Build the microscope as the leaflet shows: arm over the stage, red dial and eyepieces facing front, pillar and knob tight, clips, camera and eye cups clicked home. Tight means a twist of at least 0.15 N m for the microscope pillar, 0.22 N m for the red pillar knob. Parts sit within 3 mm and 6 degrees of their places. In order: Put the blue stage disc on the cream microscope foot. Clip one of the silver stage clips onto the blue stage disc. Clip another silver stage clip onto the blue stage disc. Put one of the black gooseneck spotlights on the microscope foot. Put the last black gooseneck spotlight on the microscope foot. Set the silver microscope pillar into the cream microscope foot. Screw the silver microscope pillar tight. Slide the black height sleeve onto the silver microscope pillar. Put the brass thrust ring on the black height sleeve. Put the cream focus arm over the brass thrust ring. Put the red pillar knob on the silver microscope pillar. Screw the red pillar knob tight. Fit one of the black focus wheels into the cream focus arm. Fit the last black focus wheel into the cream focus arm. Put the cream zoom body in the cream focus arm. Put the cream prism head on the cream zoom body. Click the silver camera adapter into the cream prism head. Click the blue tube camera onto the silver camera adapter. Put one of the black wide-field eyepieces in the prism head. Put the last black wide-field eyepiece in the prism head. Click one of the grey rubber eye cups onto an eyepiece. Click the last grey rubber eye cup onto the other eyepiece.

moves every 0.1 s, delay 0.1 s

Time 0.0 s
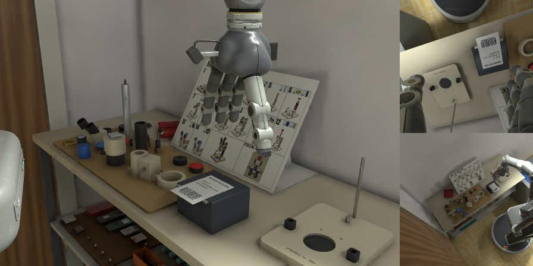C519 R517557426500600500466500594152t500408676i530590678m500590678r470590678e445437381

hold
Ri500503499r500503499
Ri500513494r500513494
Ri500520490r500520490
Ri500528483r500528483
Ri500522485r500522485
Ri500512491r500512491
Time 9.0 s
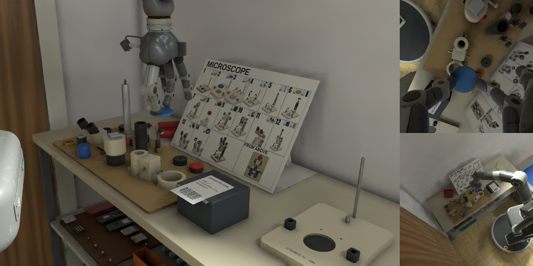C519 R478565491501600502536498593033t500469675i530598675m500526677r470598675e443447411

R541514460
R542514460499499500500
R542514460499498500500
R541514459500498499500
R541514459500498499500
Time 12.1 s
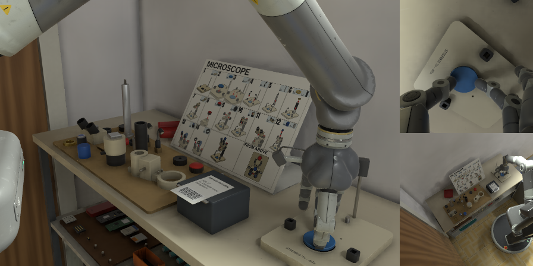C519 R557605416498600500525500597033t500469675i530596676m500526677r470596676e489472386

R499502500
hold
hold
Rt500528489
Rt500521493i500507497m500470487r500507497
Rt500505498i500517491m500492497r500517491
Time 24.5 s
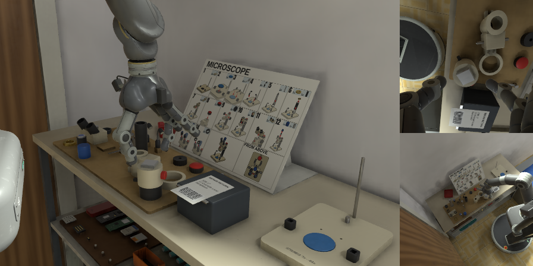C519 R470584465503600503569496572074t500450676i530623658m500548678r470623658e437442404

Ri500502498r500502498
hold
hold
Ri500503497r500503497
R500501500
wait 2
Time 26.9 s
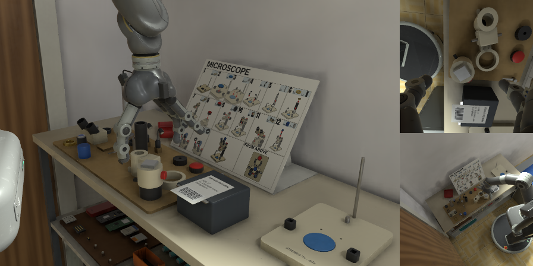C519 R473581466503600502575496566124t500424676i530622660m500571678r470622660e436441404

R508503504500510501500t500507500m500488500
R510504505500512501500t500508500m500488500
R511505504500512500500t500508500m500488500
R510505505500511500500t500509500m500488499
R509505505500511500500t500509500m500488493
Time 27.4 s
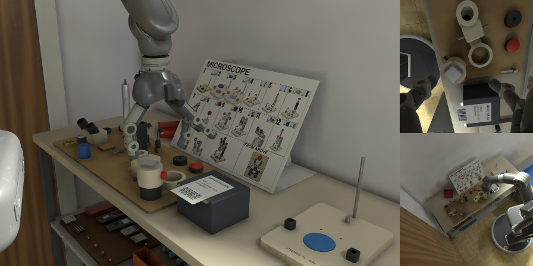C519 R477583468503600501587497549095t500434676i530622660m500552678r470622660e438444407

R510505504501512500500t500510500m500488488
R510505504501512500500t500510500m500487484
R513506506500516500500t500510500m500489489
R519509510500523500500t500509498m500490494
R522511511500527500500t500512491m500491498
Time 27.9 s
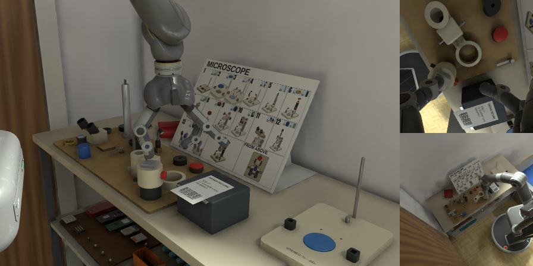C519 R484586471502600501597498522062t500447676i530622660m500532661r470622660e441447413

R524512511500528500500t500512487m500494499
R525517511501528499500t500514485m500495500
R524515512501528499500t500512489m500496500
R523511511500528499500t500509494
R524511511500528499500t500507498m500498500
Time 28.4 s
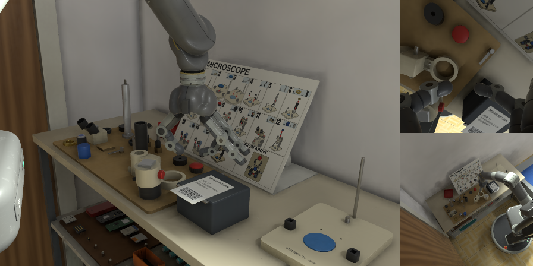C519 R497593478501600499595499468034t500466658i530622660m500523660r470622660e445457423

R524512512501528500500t500505500
R523511511501527500500t500505501
R521510509500525499500t500503500m500498499
R518509509500522499500t500507498i500500499m500490496r500500499
R515508508500519499500t500501500i500503497m500498500r500503497
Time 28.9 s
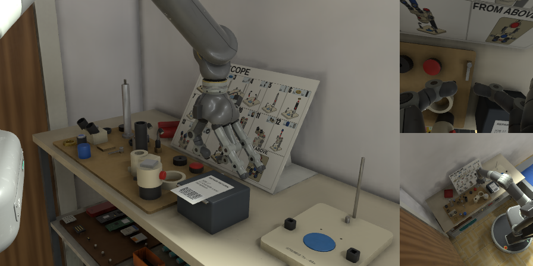C519 R510599483501600498566498425025t500473658i530621660m500521660r470621660e449468433

R513506505500514499500t500505498i500501499m500493497r500501499
R508504504501509500500t500501501i500505496m500505502r500505496
hold
hold
Ri500504496r500504496
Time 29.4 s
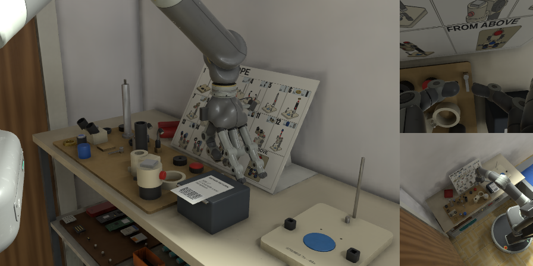C519 R514601486500600498551498414020t500476658i530622660m500520659r470622660e451474437

hold
R501506500
R501517501500501500500i500504496r500504496
R501524501
R501521500
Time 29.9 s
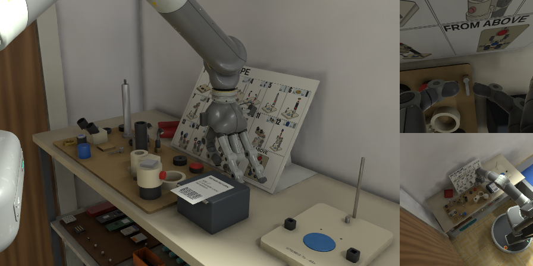C519 R514606486500600498550498414022t500476658i530621660m500521660r470621660e452476438

R501513500
R500505500
hold
hold
hold
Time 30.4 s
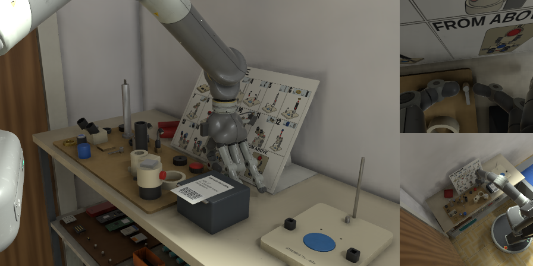C519 R515611486501600498550498414022t500476658i530622660m500521660r470621660e454480439

Rt500504500i500503497m500496500r500503497
Rt500505500m500495500
Rt500505500
Rt500504500m500495500
Rt500503500m500495500
Rt500503500m500495500
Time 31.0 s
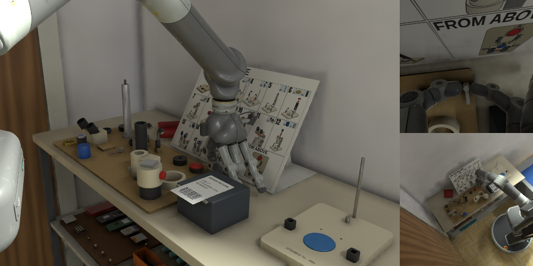C519 R515611486501600498550498414012t500481658i530621661m500516660r470621661e454480439

Rt500504500m500500501
Rt500501499m500496498
Rt500506496i500500499m500488493r500501499
Rt500510493i500497503m500481488r500497503
Rt500511493i500494505m500481488r500493505
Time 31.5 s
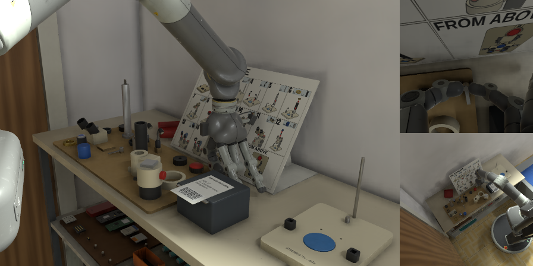C519 R515611486501600498550498414006t500483658i530620661m500512660r470620661e454480439

Rt500512493i500494505m500480488r500493506
Ri500493505r500492505
Rr500492505
Ri500496503r500492505
Ri500505496r500509494
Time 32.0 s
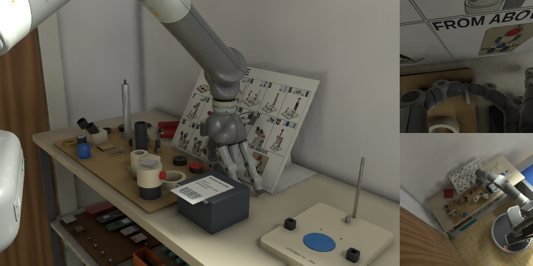C519 R515611486501600498550498414005t500484657i530610668m500512660r470609669e454480439

Ri500507495r500512492
Ri500505497r500512492
Ri500505496r500506495
Ri500504496r500504496
Ri500508494r500504496
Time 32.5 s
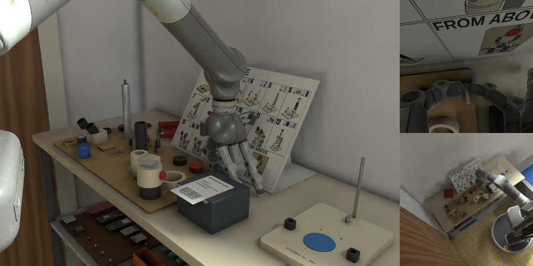C519 R515611486501600498550498414005t500484657i530615665m500512660r470619662e454480439

Ri500509492
hold
hold
hold
R500489500
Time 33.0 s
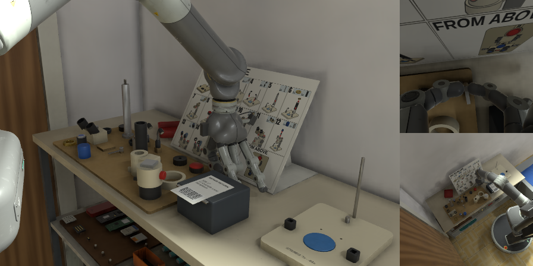C519 R515611486501600498550498414005t500484657i530624657m500512660r470617663e454480439

R500476500
R503462496
R508456489
R518464476
R528477464
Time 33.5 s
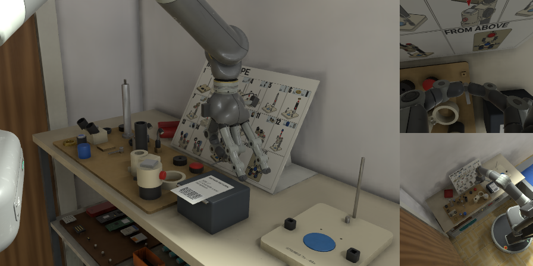C519 R516596484501600499550498414005t500484657i530625656m500512660r470617663e451471435

R535492457
R537501454499499500500
R536505453
R536505453
R536505453500500500500
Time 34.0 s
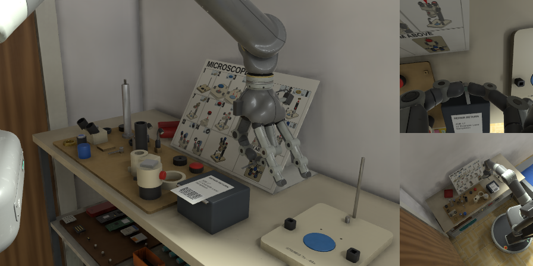C519 R534592461501600498551498414005t500484657i530625656m500512660r470617663e460467425

R536505454
R535505454
R535505454500499500500
R535505454
R535506456
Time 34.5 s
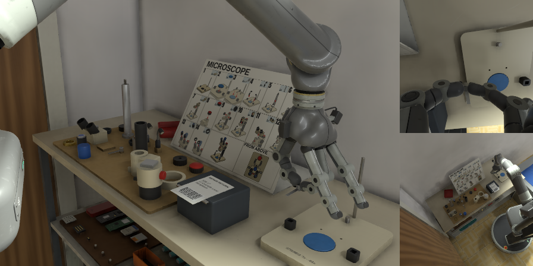C519 R554595435500600498552498415005t500484657i530625656m500512660r470617663e474471414

R529514463500500499500
R522521471
R513524483
R506521493
R501512499
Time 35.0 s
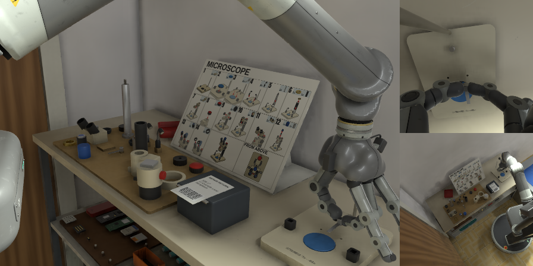C519 R568603417500600498552498415005t500484657i530625656m500512660r470617663e486479406

R500503500
hold
hold
R501502501498501501500
R502504501497502501500
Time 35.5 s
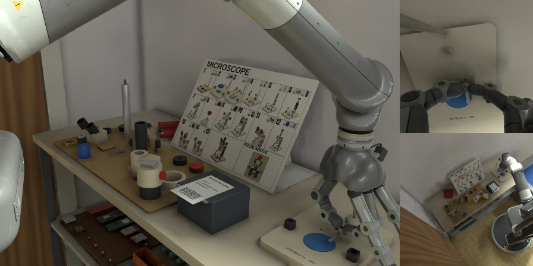C519 R568606417501600498552498415005t500484657i530625656m500512660r470617663e487481406

R502506501498502501500
R501505500
hold
R500501501
hold
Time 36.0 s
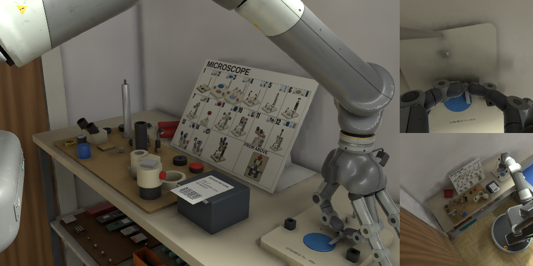C519 R569608417499600495550496414005t500484657i530625656m500512660r470617663e488484408

R500500500
hold
R500501499
R500503500
R500503500
R500503500
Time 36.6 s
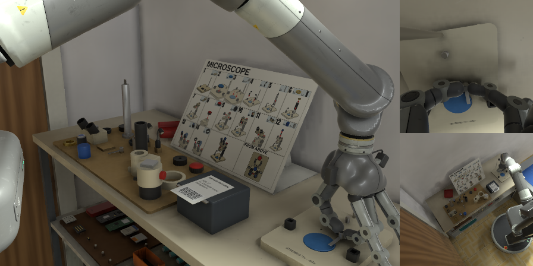C519 R569609417499600496550496414005t500484657i530625656m500512660r470617663e488485408

hold
hold
hold
Rt500506497i500501500m500489495r500502498
Rt500500499i500501500m500499500r500501500
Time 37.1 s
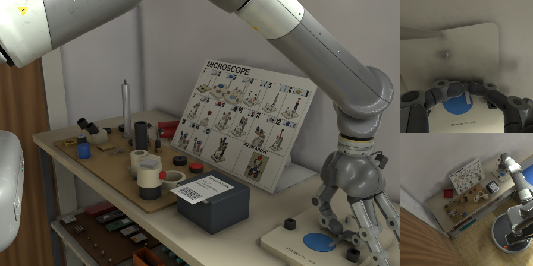C519 R569610417499600496550496414005t500484657i530625656m500512660r470617663e488485408

Rt500498500i500499500m500501500
Rt500497500m500503500
Rt500496500m500504500r500500501
Rt500492500i500501499m500509500r500501499
Rt500488501i500502498m500512500r500504497
